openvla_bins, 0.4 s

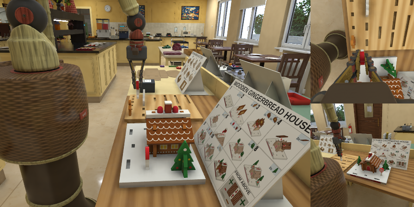R -86 -94 968, -1 93 37, 100 -1 6, 11. Base. Camera 445, 1 -94 -35

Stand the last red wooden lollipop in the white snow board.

150 161 64 127 126 127 0 128 128 128
